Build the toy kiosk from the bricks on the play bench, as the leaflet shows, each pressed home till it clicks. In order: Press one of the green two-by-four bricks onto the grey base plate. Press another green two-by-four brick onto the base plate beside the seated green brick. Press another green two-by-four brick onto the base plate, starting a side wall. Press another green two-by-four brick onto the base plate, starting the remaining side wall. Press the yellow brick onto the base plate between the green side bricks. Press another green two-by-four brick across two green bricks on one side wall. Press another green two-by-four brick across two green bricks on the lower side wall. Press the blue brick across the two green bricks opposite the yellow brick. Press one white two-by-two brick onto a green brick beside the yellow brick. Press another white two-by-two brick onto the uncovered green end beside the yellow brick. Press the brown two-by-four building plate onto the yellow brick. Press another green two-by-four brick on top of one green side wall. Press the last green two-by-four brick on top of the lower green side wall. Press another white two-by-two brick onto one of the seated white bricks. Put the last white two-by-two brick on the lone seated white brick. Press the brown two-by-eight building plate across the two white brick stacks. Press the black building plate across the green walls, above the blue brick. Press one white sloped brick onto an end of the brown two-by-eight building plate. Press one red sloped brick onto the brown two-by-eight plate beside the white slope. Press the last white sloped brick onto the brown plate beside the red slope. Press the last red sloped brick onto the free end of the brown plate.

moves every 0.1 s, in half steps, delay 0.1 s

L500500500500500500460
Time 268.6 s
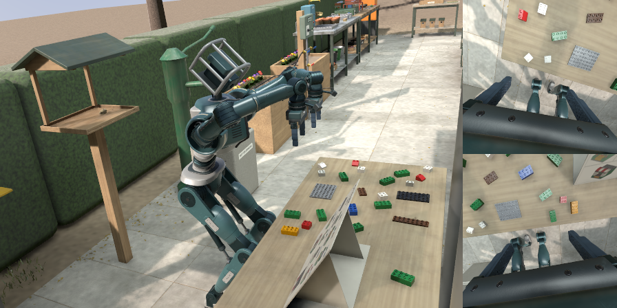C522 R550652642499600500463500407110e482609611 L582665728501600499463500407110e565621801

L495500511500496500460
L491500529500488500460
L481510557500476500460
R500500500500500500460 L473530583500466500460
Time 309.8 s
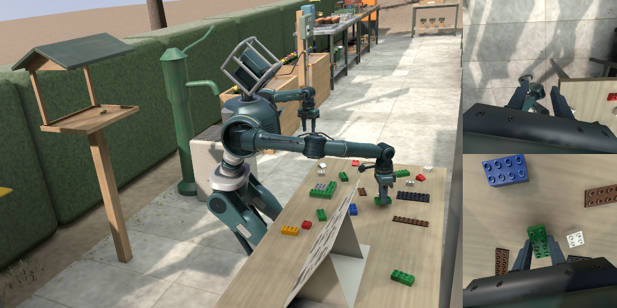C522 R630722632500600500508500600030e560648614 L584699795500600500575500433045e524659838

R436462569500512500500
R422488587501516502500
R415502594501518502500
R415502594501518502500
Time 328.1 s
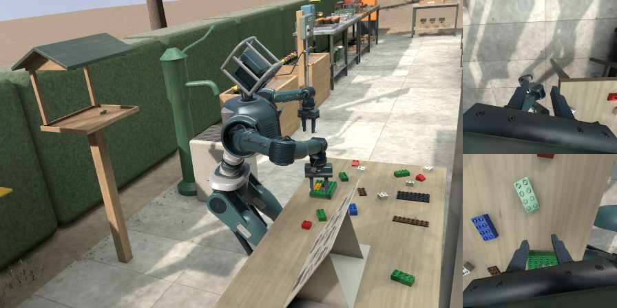C522 R568714640500600501401500516044e524638582 L584699795500600500575500433045e524659838

R492514423498482501500
R496520456498490501500
R499514481
hold
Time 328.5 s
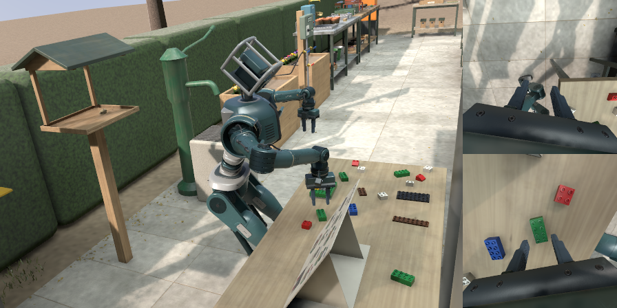C522 R566717622500600501400500502044e509641577 L584699795500600500575500433045e524659838

hold
hold
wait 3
R502522499
R503544500
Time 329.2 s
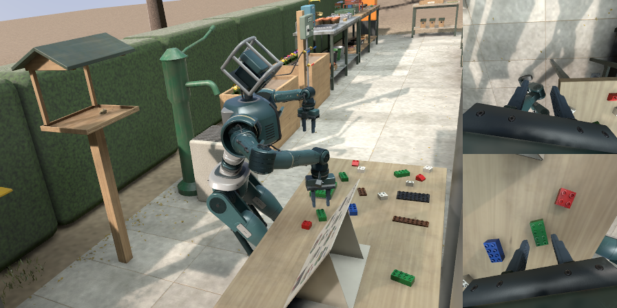C522 R565717621500600500400500502044e509641577 L584699795500600500575500433045e524659838

R500550500
R500540500
R500526500
R500514500500500500460
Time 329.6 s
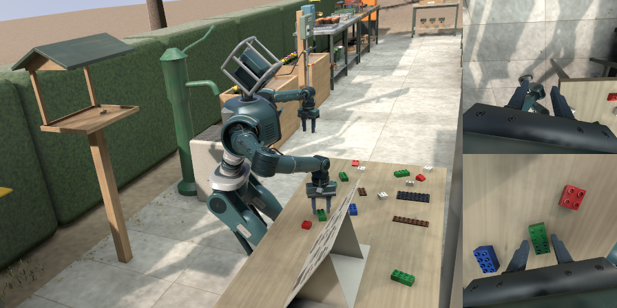C522 R566726621500600500400500502044e512644577 L584699795500600500575500433045e524659838

R500506500500500500460
R500502500500500500460
hold
hold
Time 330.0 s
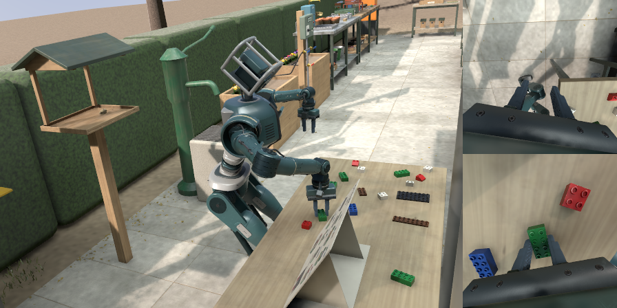C522 R566728621500600500400500502031e512645577 L584699795500600500575500433045e524659838

hold
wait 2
R500474500
R502450506500496500500e492478499
R511438534500482500500e520470508
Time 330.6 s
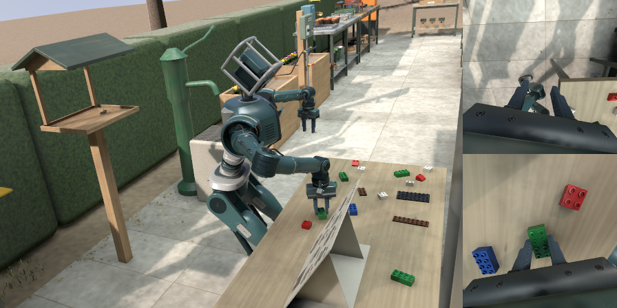C522 R566726621500600500400500502030e512644577 L584699795500600500575500433045e524659838

R522444565500466500500e551470518
R532464595500452500500e587476534
R540490616500440500500e612484551
R543502624500436500500
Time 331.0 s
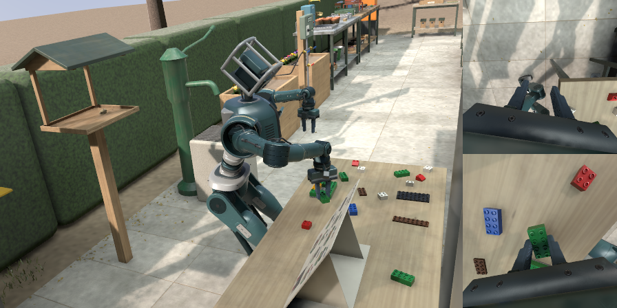C522 R571715637500600500404500473030e522638581 L584699795500600500575500433045e525659838

R543502627500436500500
R541500625500434500500
R542502622502436499500
R541504613502440499500
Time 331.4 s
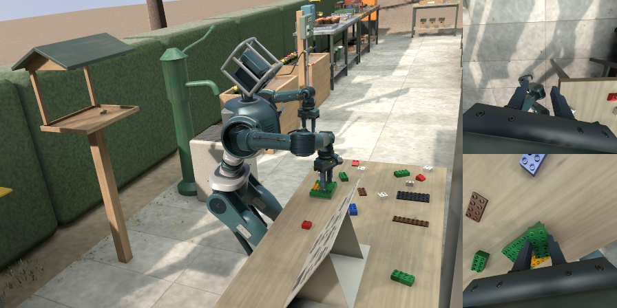C522 R581715664500600499428499430030e547638598 L584699795500600500575500433045e525660838

R536506600502448499500e561504587
R524514569502464499500e540510564
R512522538500480500500e522512538
R505516514e509510516
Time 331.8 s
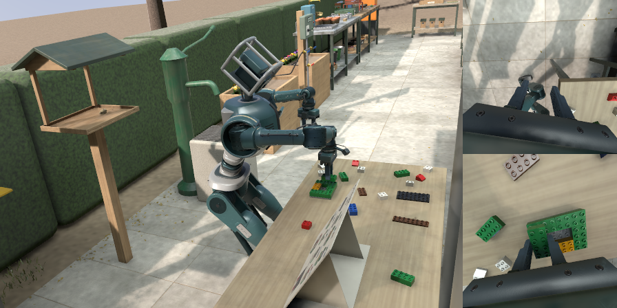C522 R587718683500600500455500411030e560640615 L584699795500600500575500433045e525659838

R502504503
hold
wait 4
R500502497
R502506496
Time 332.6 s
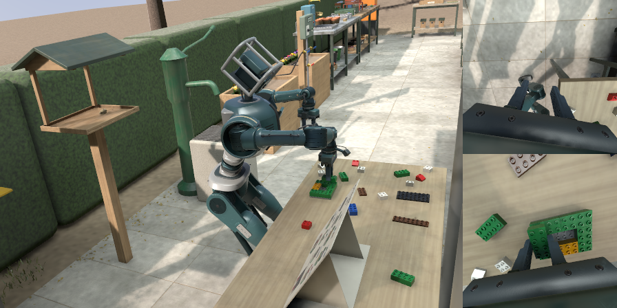C522 R588719684500600500456500410030e562641617 L584699795500600500575500433045e525659838

R500508497
R500508500
R500508500500498500500
R500508500
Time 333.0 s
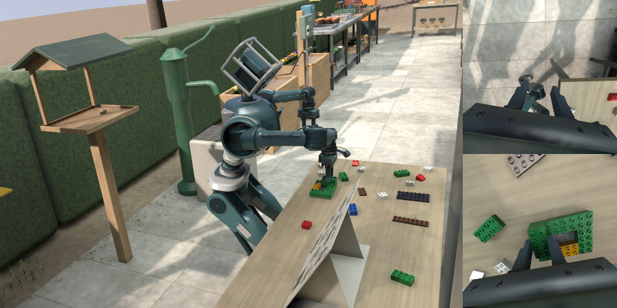C522 R588720683500600500456500410030e562642617 L584699795500600500575500433045e525659838

R500512500
R500518500
R500524500
R500530500
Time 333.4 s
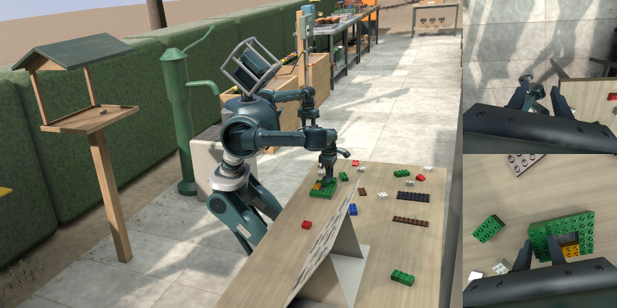C522 R588721684500600500457500410030e562642617 L584699795500600500575500433045e525659838

hold
hold
hold
R500514500
R500502500500500500511
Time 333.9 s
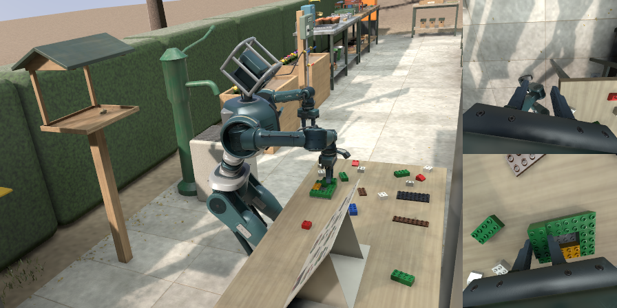C522 R588722684500600500457500410030e562643618 L584699795500600500575500433045e525659838

R500500500
hold
hold
R500494500500500500503
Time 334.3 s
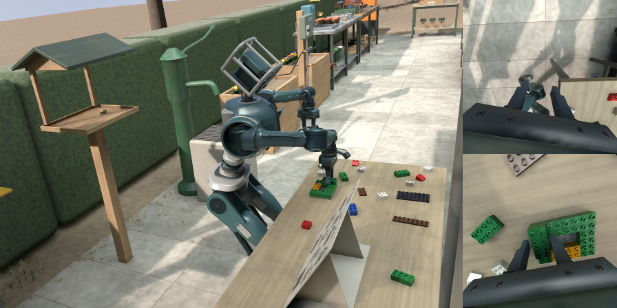C522 R588722684500600500457500410041e562643618 L584699795500600500575500433045e525660838

R501472502500502500500
R506450505500510500500
R526452523500540500500
R547466545500572500500
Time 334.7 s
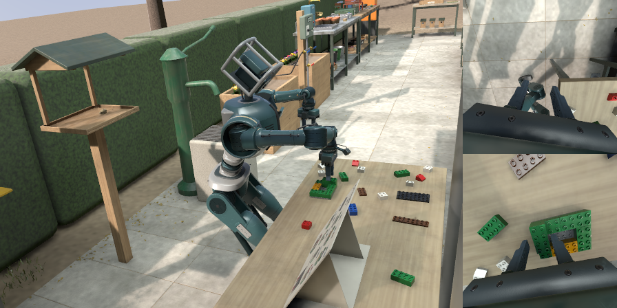C522 R588716684500600500454500411044e561640617 L584699795500600500575500433045e525659838

R559488559501592502500
R563502561500598500500
R559512556502592499500
R552514549502580499500
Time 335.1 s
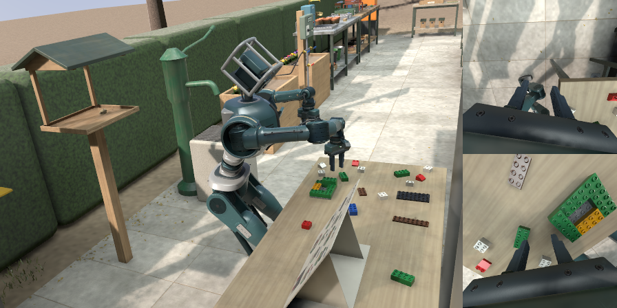C522 R600712695499600500411499455044e567640631 L584699795500600500575500433045e525659838

R537520535500558497500
R522524521499534498500
R510518508500516500500
hold
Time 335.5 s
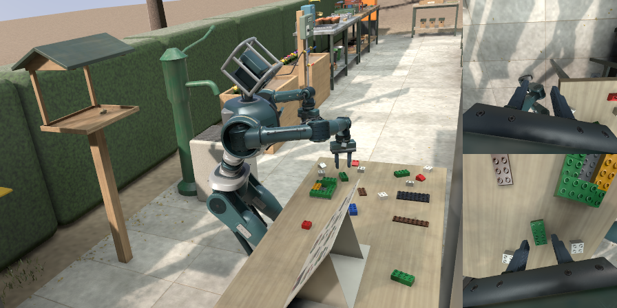C522 R608716703500600500400500499044e569643642 L584699795500600500575500433045e525659838

R500500500
hold
hold
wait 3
R500524500
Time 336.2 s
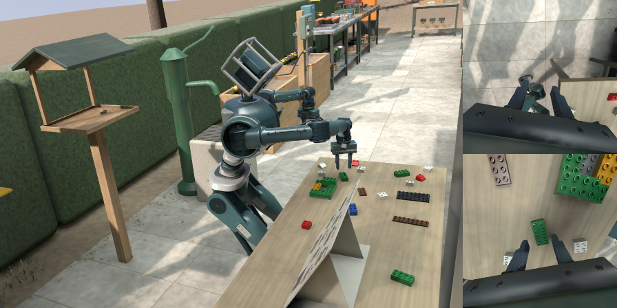C522 R609717703500600500400500501044e569644642 L584699795500600500575500433045e525659838

R497544500
R497548500e502518506
R500540500
R500526500
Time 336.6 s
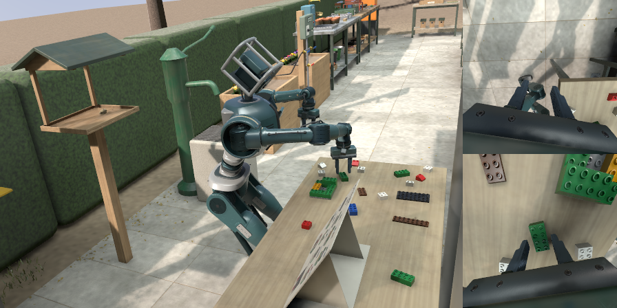C522 R608724703500600500400500501044e570647643 L584699795500600500575500433045e525659838

R500516500502500499460
R500506500500500497460
R500502500500500500460
R501500502500500500466
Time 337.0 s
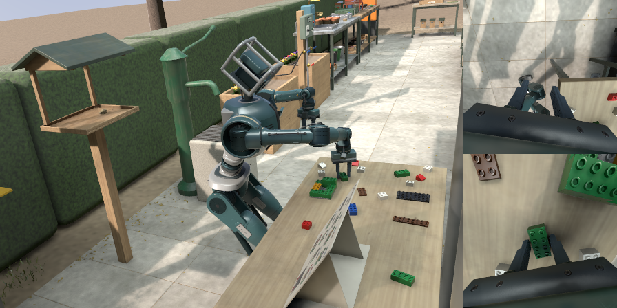C522 R609728703500600500400500501034e570649643 L584699795500600500575500433045e525659838

hold
hold
hold
hold
R500474500
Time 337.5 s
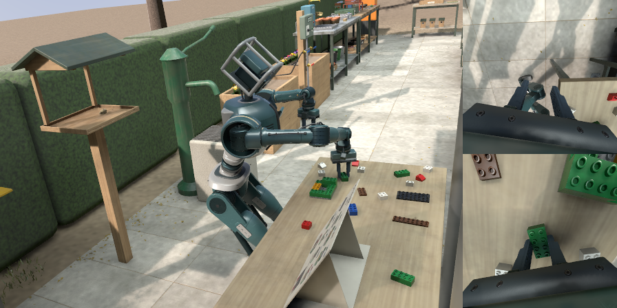C522 R609728703500600500400500501030e570649644 L584699795500600500575500433045e525659838

R495448496500496500500
R479436473500480500500
R459438446498460501500
R441454419498438501500
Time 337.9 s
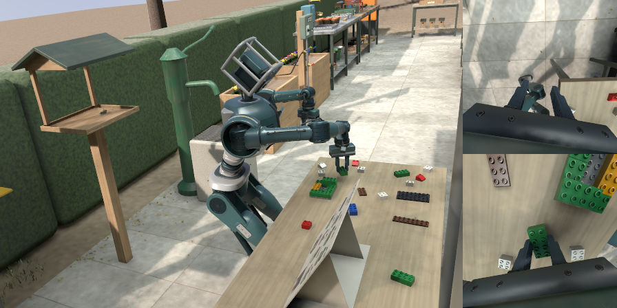C522 R606718700501600500400501490030e569643639 L584699795500600500575500433045e525659838

R428478401498422501500
R422490393498416501500
R420492393498418501500
R425494401498424501500
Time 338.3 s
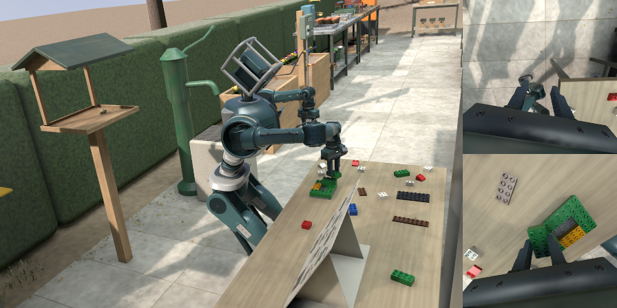C522 R590712679501600500421501438030e561637616 L584699795500600500575500433045e525659838

R435500414500432503500e436490420
R455510439498452501500e454496449
R475518464498472501500
R490516485
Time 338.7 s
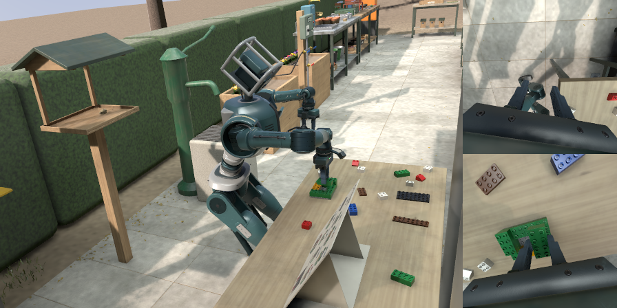C522 R579712664501600501452501412030e548635599 L584699795500600500575500433045e525659838

hold
hold
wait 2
R500500500500498500500
hold
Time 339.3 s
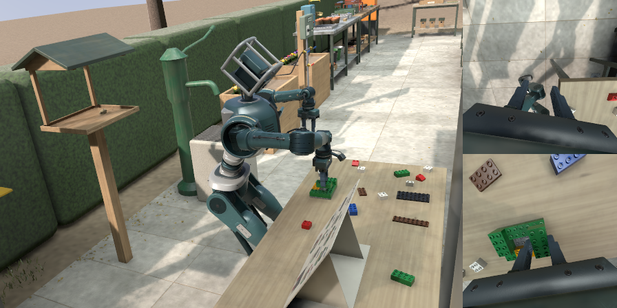C522 R577714662500600500457500410030e546636597 L584699795500600500575500433045e525659838

R500500500500500500500
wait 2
R500518500
R500534500500500503500
R502530499
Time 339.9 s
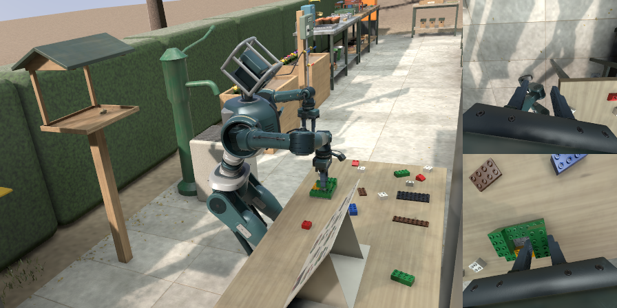C522 R577716662500600500457500410030e547637597 L584699795500600500575500433045e525659838

R502516499
hold
hold
hold
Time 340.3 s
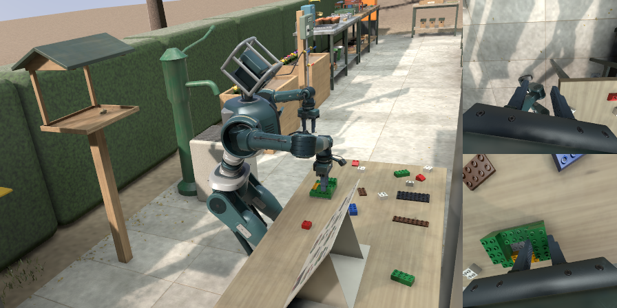C522 R578720662499600500457499410030e548640598 L584699795500600500575500433045e525659838

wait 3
R500502500
R500504500
R500506500
R500508500
R500512500
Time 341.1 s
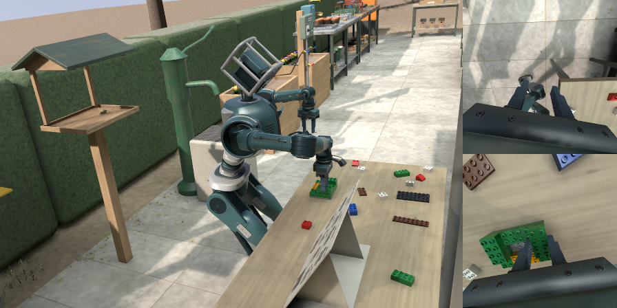C522 R578721662499600500457499410030e548640598 L584699795500600500575500433045e525659838

R498518501
R500524500
R500526500
R500524500
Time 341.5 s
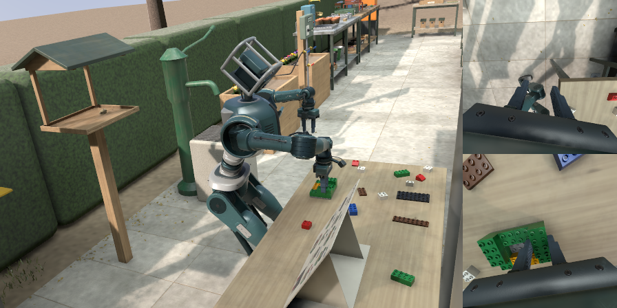C522 R578722662499600500457499410030e548641598 L584699795500600500575500433045e525659838

hold
hold
R498512501
R498502501501500502511
R498500501
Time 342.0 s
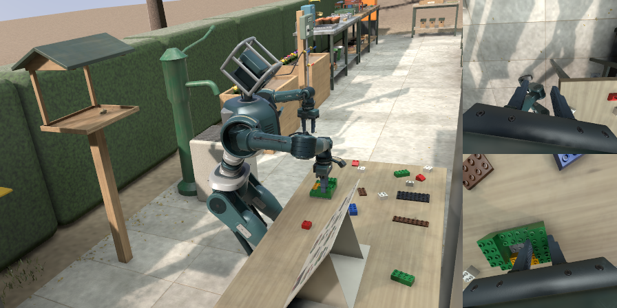C522 R578722662499600500457499410030e548641598 L584700795500600500575500433045e524659838

hold
hold
R502496499500500500503
R502476499
